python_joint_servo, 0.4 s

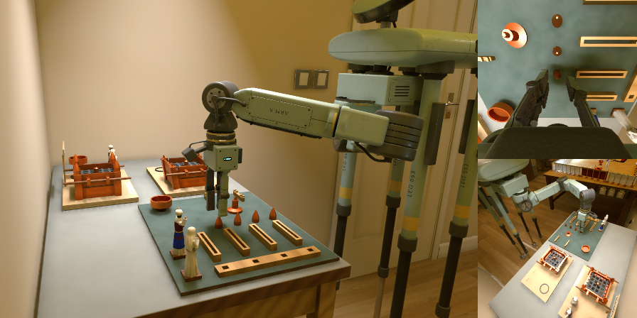R joints -65 99 79 104 78 98 -40, 698 97 66, 0 0 -100, 2 100 0, 32. Torso joints 591. Base. Camera 1008 834 383, -42 -87 -25, -90 43 3
arm.servo_j([-1.132, 1.729, 1.379, 1.823, 1.367, 1.713, -0.700])
arm.gripper.move(0.032)
torso.move(0.591)
base.move(0.000, 0.000, 0.000)

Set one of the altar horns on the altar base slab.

arm.servo_j([-1.130, 1.725, 1.386, 1.828, 1.375, 1.707, -0.704])
